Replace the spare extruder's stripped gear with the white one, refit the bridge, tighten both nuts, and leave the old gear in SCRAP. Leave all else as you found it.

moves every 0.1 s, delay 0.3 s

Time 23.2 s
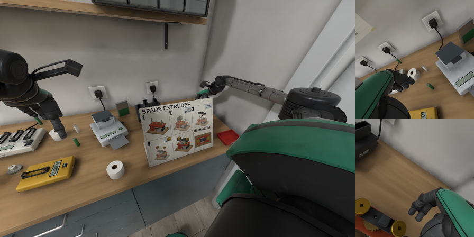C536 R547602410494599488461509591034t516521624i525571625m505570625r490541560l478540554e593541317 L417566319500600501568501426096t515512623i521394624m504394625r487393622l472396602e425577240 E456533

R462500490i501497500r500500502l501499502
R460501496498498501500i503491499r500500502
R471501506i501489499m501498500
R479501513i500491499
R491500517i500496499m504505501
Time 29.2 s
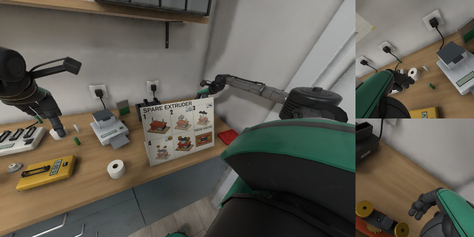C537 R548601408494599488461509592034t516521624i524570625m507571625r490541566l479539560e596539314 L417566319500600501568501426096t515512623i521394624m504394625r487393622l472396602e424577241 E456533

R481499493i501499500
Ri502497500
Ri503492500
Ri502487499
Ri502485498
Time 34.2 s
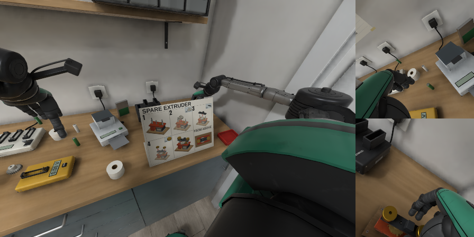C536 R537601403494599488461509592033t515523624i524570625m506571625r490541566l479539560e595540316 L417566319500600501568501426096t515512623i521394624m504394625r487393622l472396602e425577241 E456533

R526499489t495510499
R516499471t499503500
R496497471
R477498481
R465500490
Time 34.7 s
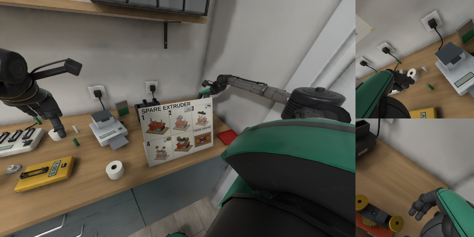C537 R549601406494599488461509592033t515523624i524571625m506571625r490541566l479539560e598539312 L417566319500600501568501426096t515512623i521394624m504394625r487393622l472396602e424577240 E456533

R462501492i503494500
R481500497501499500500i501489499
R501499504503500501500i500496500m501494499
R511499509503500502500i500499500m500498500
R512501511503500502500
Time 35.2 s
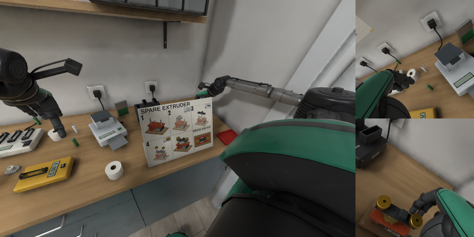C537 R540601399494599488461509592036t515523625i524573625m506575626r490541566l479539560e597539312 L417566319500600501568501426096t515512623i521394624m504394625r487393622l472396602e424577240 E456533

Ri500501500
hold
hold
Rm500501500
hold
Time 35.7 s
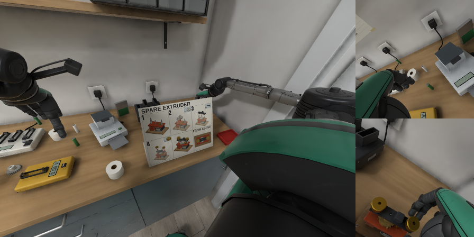C537 R542601404492599493461503592032t515523625i524570625m506570625r490541566l479539560e597539312 L417566319500600501568501426096t515512623i521394624m504394625r487393622l472396602e424577240 E456533

Rt500502500i500499500m500499500
Rt500506500i500495500m500495500
hold
Rt500505500i500495500m500495500
Rt500505500i500495500m500495500
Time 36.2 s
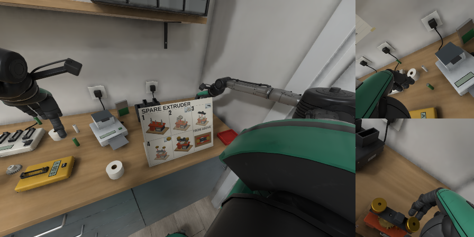C537 R542601404492599493461503592032t515523625i524570625m506571625r490541566l479539560e597539313 L417566319500600501568501426096t515512623i521394624m504394625r487393622l472396602e424577240 E456533

Rt500503499i499499499m500498499
Rt501507498i499497499m500497498r500500498l500500498
Rt501511496i499496498m500495497r500500497l501500497
Ri499495499
R500498500i499494499m500494498r500500497l501501497
R500497500r500500497
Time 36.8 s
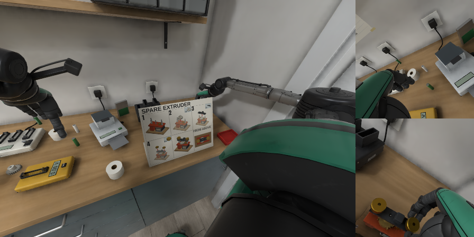C537 R542601404492599493461503592021t515530624i524565625m506566625r490541566l479539559e597539312 L417566319500600501568501426096t515512623i521394624m504394625r487393622l472396602e424577240 E456533

R500496500l500500498
R500495500r500500497l500500498
hold
Rr500501497l500501498
hold
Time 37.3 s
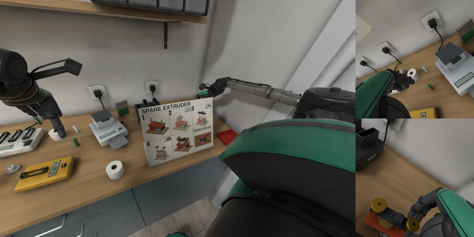C537 R542601403492599493461504592019t515530624i523564625m506565625r490540561l479540555e597539312 L417566319500600501568501426096t515512623i521394624m504394625r487393622l472396602e424577240 E456533

hold
R500500500m500495499r500501498l500501498
hold
R500497499
R500492499
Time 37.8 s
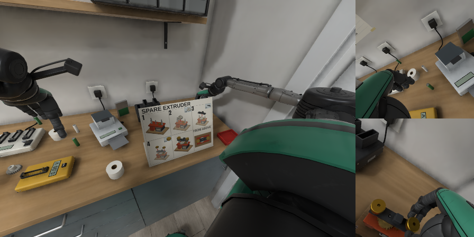C537 R542600404492599493461503592019t515530624i524564625m506565625r490541558l479540553e597539312 L417566319500600501568501426096t515512623i521394624m504394625r487393622l472396602e424577241 E456533

R501487500t500510498m500495498r500501499l500501500
R502485500
R506487502
R515493505
R524499508
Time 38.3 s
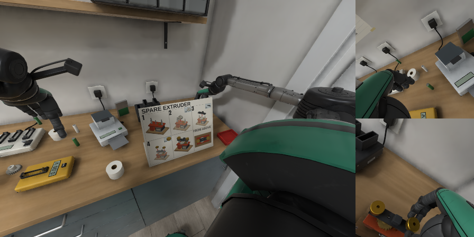C537 R542597404492599493461503592019t515531624i524564625m506565626r490542556l478541551e598538312 L417566319500600501568501426096t515512623i521394624m504394625r487393622l472396602e424577240 E456533

R529507510
R529517510
R523531508
R515540506
R508543503
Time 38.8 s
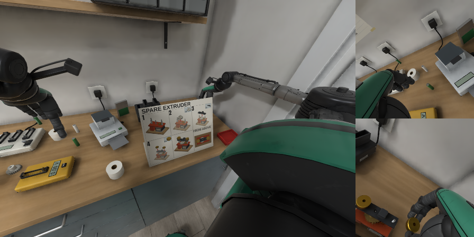C537 R551595407492599493461503592019t514530624i523564625m506565626r490543556l478542551e598538311 L417566319500600501568501426096t515512623i521394624m504394625r487393622l472396602e424577240 E456533

R503537501
R501527500
R500517500
R500511500
R500508499t502510497
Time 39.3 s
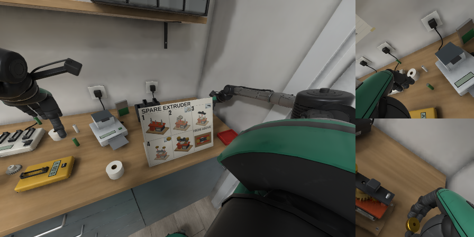C537 R558615409491599493461504592019t514530624i523564625m506565626r490543556l478542551e595541314 L417566319500600501568501426096t515512623i521394624m504394625r487393622l472396602e424577240 E456533

R500507500
R500506500
R500504499
R500504499
hold
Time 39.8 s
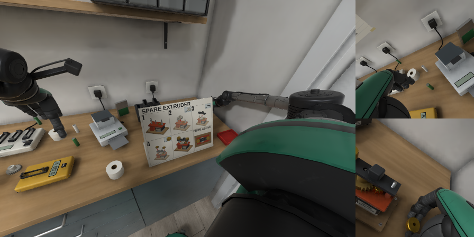C537 R558620409491599493461503592019t514530624i523564625m506564625r490543556l478542551e594541316 L417566319500600501568501426096t515512623i521394624m504394625r487393622l472396602e424577240 E456533

hold
R500503499t501507498i500497499m500498500
Rt500502500i500499500m500499500
R500502499t500499500i500501500m500501500
R500500499t500499500i500502500m500502500
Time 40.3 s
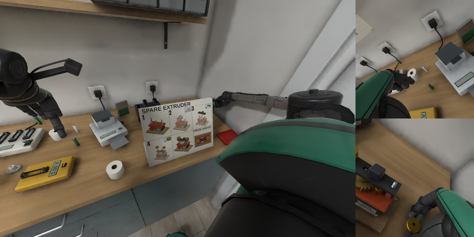C537 R558620410491599494461502592019t515530624i523564625m506564624r490543556l478542551e594542316 L417566319500600501568501426096t515512623i521394624m504394625r487393622l472396602e424577241 E456533

R500495499t500499500i500503500m500503501
R500487499499501500500t500498500i500503500m500503501
R500478499500504500500t500496500i500505500m500505501r500499502l500499501
R499470499500508500500t500496500r500497503l501498505
R494462497500514500500r500498506l500499503
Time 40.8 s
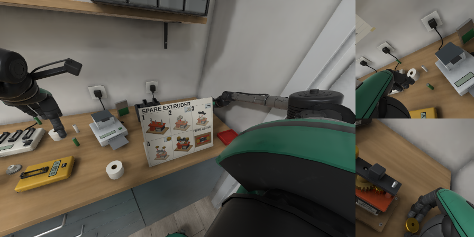C537 R558619409492599493461503592023t515528624i524566625m506566624r490543556l478542551e595541315 L417566319500600501568501426096t515512623i521394624m504394625r487393622l472396602e424577240 E456533

R487457494499519500500r500499504l501498505
R475461489499522500500r500500503l500500503
R464470485500523501500r500500502
R455483482500521501500r500500502l500500502
R450493480500519500500r500500502
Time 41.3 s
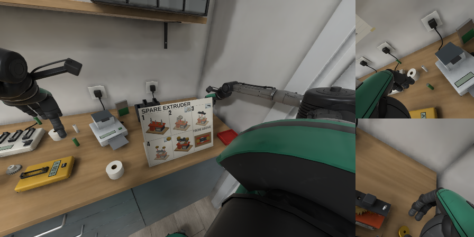C537 R555604408491599494478504598031t515524624i524570625m506570625r490540561l478540555e598538311 L417566319500600501568501426096t515512623i521394624m504394625r487393622l472396602e424577240 E456533

R452500481500516500500r500500502
R458502484500514500500r500500502l500500501
R471505489499513500500t500499500r500500502
R483506493499512500500
R493508496l501499501
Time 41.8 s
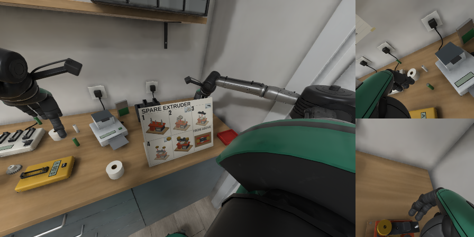C537 R534596400489599499514503599032t515523624i524570625m506570625r490540564l478540558e595538314 L417566319500600501568501426096t515512623i521394624m504394625r487393622l472396602e424577240 E456533

R498510498
R500511500
R500509500
R500505500
R500503499
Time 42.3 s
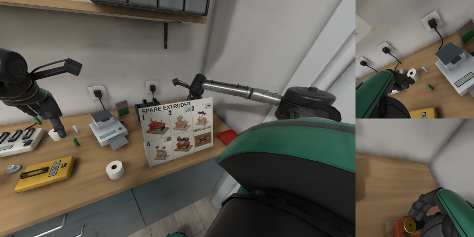C537 R526599396490599500529503596033t514523624i524570625m506570625r490540566l479539560e591542319 L417566319500600501568501426096t515512623i521394624m504394625r487393622l472396602e424577240 E456533

Rm500501501
hold
Rt501503500i500497500m500499501
Rt501505500i500495500m500496501
Rt500505500i500495500
Rt500505500i500495500m500496500
R500503499499501501500t500504500i500495500m500495500
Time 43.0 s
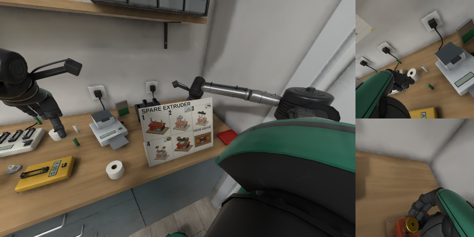C537 R526601397490599500529503596032t515523624i524570625m506570625r490540566l479539560e590542320 L417566319500600501568501426096t515512623i521394624m504394625r487393622l472396602e424577241 E456533

Rt500504500i500498500
R500502499499500500500t500499500i500500499m500496501
Rt501510497i499493498m500497499l500500499
Rt503530488i497483494m499488494r500500498l500500498
Rt506545475i496475490m499480489r500500497l501500497
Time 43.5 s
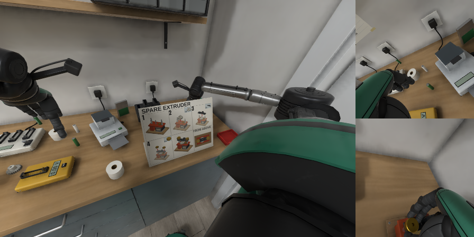C537 R526601397489599500529503596021t515529625i524564626m506565625r490540566l479539560e590542319 L417566319500600501568501426096t515512623i521394624m504394625r487393622l472396602e424577241 E456533

R500502499500498500500t507546473i496474489m499479489
R500501499500486500500r500500497l501500497
R501501500500472500500t506544474i496473488r500500497
R502502500499461500500t505542476m501481490l500500498
R501502500500455500500t502538480i500476490m502484492r500500497l500500498
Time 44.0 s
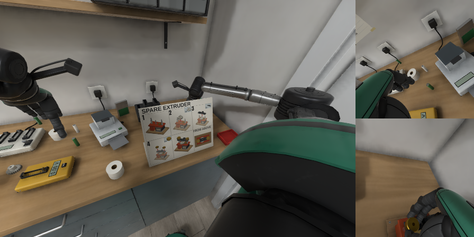C537 R525601397489599500528503596016t515532623i523563625m505563624r490540563l479539557e590542319 L417566319500600501568501426096t515512623i521394624m504394625r487393622l472396602e424577241 E456533

R500501501500455499500t500532485i495482493m503486494l500500498
R500501502500457500500t499525489i494486495m503489496r499500497l500501498
R500501501500469500500t498521492i495488496m502490497r499501498l500501498
R500501501501485501500t499518493i496489496m501491497
Rt499516494i496490496m501492497r500501499l500501499
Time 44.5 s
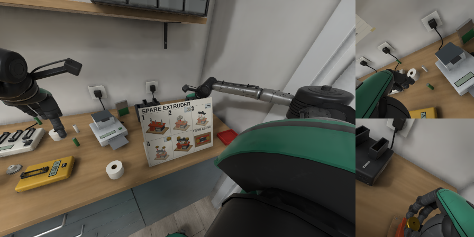C537 R525602397492599493465504594014t517534623i526562625m504563624r491540559l479539554e595539315 L417566319500600501568501426096t515512623i521394624m504394625r487393622l472396602e424577241 E456533

Rt500518494i497489496r500501499
Rt501520493m500490496
R501500501t500509498i499495499m500495499
Rt501500500i500501500m500500501r500499501l500499500
Rt500499500m501501500
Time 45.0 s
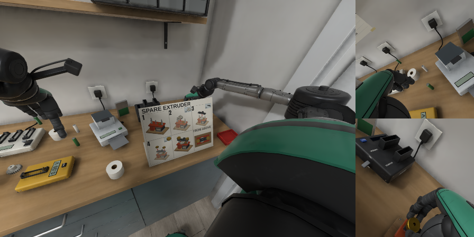C537 R525601397493599491441503581016t514532623i525561625m505565624r490541557l478541552e594539316 L417566319500600501568501426096t515512623i521394624m504394625r487393622l472396602e424577241 E456533

R501499501t500499500i500502500m501502500
R499501507497509498500t500498500i500502500m500503500
R496503516493521496500t500497500i500503500m500504500
R502503518493521496500t500494500i499507500m500505500r500500502l501500502
R513501514t499498499m501503500r500501505l501499505
R519500499t499503499i498504500l500500504
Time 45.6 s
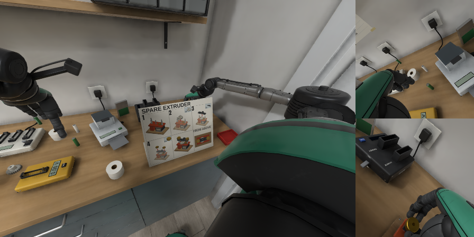C537 R526601397494599490444505583022t515528624i526564625m505567625r490540558l478540552e593540317 L417566319500600501568501426096t515512623i521394624m504394625r487393622l472396602e424577241 E456533

R518498481500501500500t500503500r500499504l500500503
R506496474r500499503l500500502
R491496478500500500500r500500502
R475500482m500497500r500500502l500500502
R463502479i501493499m500493499
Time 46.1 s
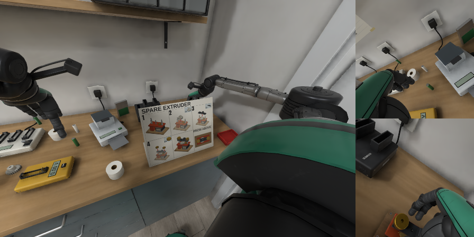C537 R531602398495599485461512591035t515521624i524571625m506571625r490540563l478539556e594540316 L417566319500600501568501426096t515512623i521394624m504394625r487393622l472396602e424577240 E456533

R464503493i501488499m501493499r500500501l501500502
R472503517m501487498
R495501530i500499500m500495499
R519502525i500502500m500501500
R532501516
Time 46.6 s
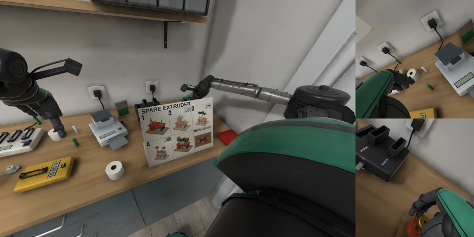C537 R521602391495599485461512591034t515522624i524570625m506574626r490540565l478539559e593540317 L417566319500600501568501426096t515512623i521394624m504394625r487393622l472396602e424577240 E456533

R532499509
R528498498t490505499
R520497483t492509498
R505498476t498503499
R491498479t501500500
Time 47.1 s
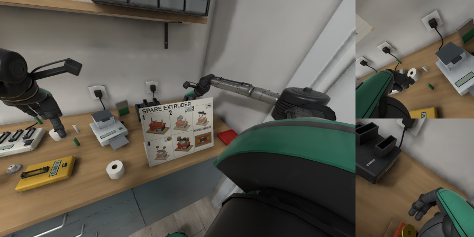C536 R529602402495599485461512591037t517519625i524571625m506571625r490540566l479539560e591541319 L417566319500600501568501426096t515512623i521394624m504394625r487393622l472396602e425577241 E456533

R475500481
R464501478i501495500
R464503493i500489499m500494499
R471502517m500487498
R494501530i500499500m500494499
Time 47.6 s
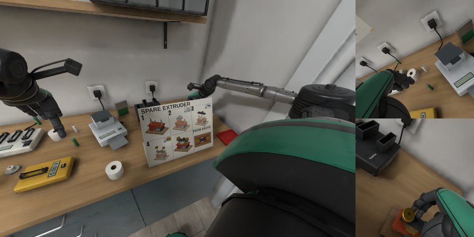C537 R528601394495599486462511592039t515523624i523580626m506575626r490540566l479539560e595538314 L417566319500600501568501426096t515512623i521394624m504394625r487393622l472396602e424577240 E456533

R519502526i500501500m500499500
R533501516m500502500
R532499509t497501500
R528497498
R520497483t491509499
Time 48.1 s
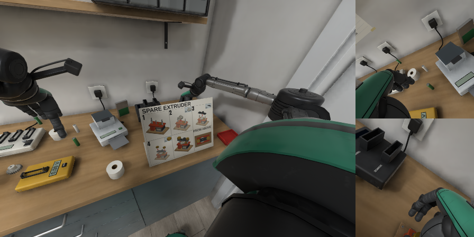C537 R521602400495599484461513591032t518522624i524570625m506568625r490540566l479539560e588544321 L417566319500600501568501426096t515512623i521394624m504394625r487393622l472396602e425577240 E456533

R506499475t498503500
R491498479t500501500
R475500481t502499500
R463501479m500494499
R464502493i501489499m500493499
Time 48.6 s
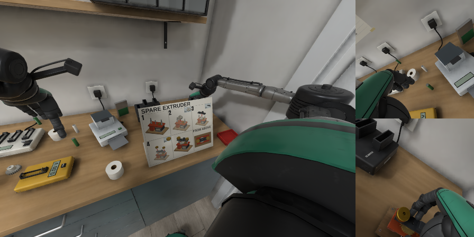C537 R531601396495599486461511591033t513524624i523571625m506573625r490540566l479539560e595538315 L417566319500600501568501426096t515512623i521394624m504394625r487393622l472396602e424577240 E456533

R472503517m501487498
R495502530i500499500m501495499
R519502525i500501500m500501500
R532500516
R531499509
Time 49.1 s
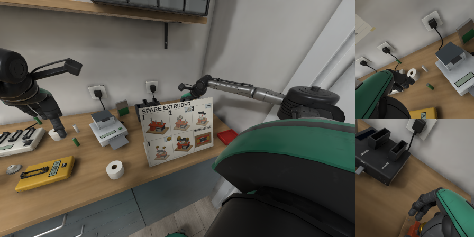C536 R519601395496599485461512591032t515523624i524570625m506569625r490540566l479539560e590542320 L417566319500600501568501426096t515512623i521394624m504394625r487393622l472396602e425577241 E456533

R528497498t490506499
R520497483t493509499
R506498476t499503500
R490498479t501500500
R475500481
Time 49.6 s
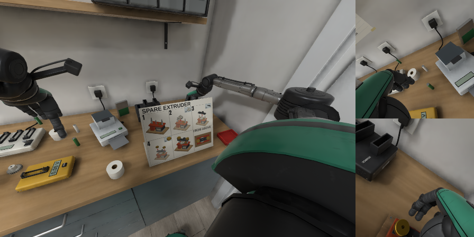C536 R529602401495599485461512591034t516521624i524571625m506570625r490540566l479539560e591541319 L417566319500600501568501426096t515512623i521394624m504394625r487393622l472396602e424577241 E456533

R463501478
R465502493i501489499m501494499
R472502517m501488498
R495502530i500499500m500495499
R519502526i500501500m499500500
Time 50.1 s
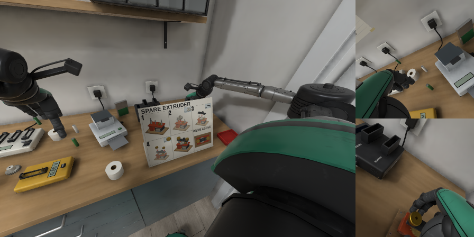C537 R522601391495599485461512591037t515523624i524572625m506578627r490540566l479539560e593539317 L417566319500600501568501426096t515512623i521394624m504394625r487393622l472396602e424577240 E456533

R532500517m500502500
R531499509
R528498498t490506499
R520497483t492509499e519484483
R506498476t498503500e517487485
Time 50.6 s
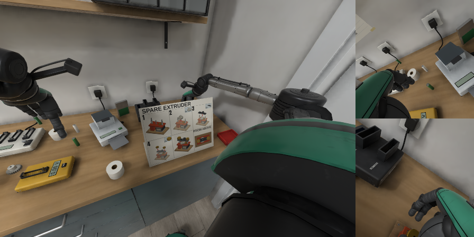C537 R525602401495599484461513591040t524515625i524570625m506570625r490540566l479539560e590542320 L417566319500600501568501426096t515512623i521394624m504394625r487393622l472396602e425577241 E456533

R490498479t501500500
R475499481
R464501478m500495499
R465502493i500490499m500494499
R471501518m501488498
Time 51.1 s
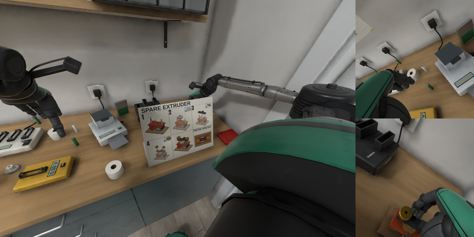C537 R530600394495599486462511592038t514524624i523578626m506575626r490540566l479539560e595538314 L417566319500600501568501426096t515512623i521394624m504394625r487393622l472396602e424577240 E456533

R494502530i500499500m500495499
R519502525i500501500m500501500
R532500516
R532499509
R529498498t490504500
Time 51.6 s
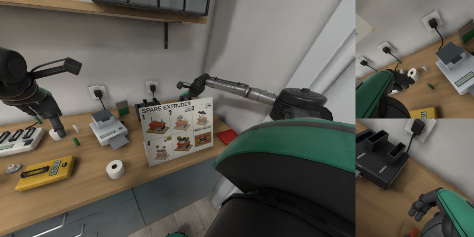C537 R520601399496599484461513591031t515523624i524570625m506569625r490540566l479539560e589544321 L417566319500600501568501426096t515512623i521394624m504394625r487393622l472396602e425577241 E456533

R520497483t490509499
R505498476t498503500
R491497479t500501500
R486499486
Rt501499500i501494500m500494499
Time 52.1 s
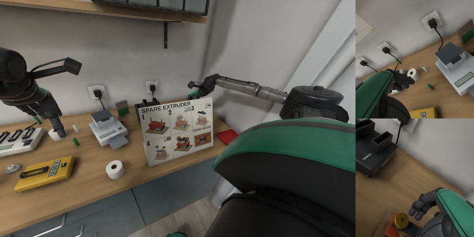C537 R531601399495599485461512591033t515522624i524571625m506571625r490540566l479539560e593539316 L417566319500600501568501426096t515512623i521394624m504394625r487393622l472396602e424577240 E456533

Ri501489500
Ri500487499m500493498
Ri499486498m500492498
R500501496i498484498m500491498
R493501492i498483497m500490498
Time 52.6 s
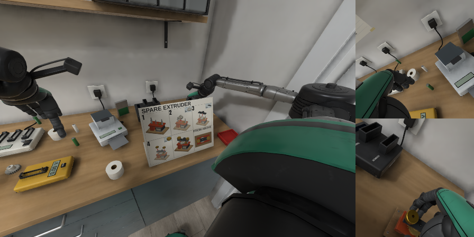C537 R528600394495599486462511592039t515523624i524579626m506575626r490540566l479539560e595537314 L417566319500600501568500426096t515512623i521394624m504394625r487393622l472396602e425577240 E456533

R480500485i498482497
R470501489i498482496m500490497
R471501510m501485496
R487502527i500505501m500488496
R511502528i501510502m500501500
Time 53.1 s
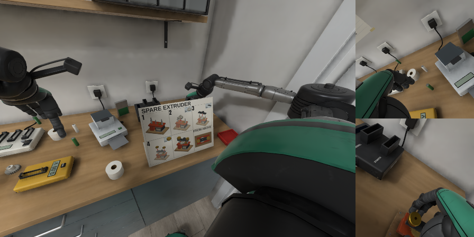C537 R525600392495599485462512592036t515523624i524571625m506578627r490540566l479539560e594538315 L417566319500600501568500426096t515512623i521394624m504394625r487393622l472396602e424577240 E456533

R529502519i501510503m500506502
R532500511m500507502
R530498502m500505501
R523497487t489509499
R511498476t497504499
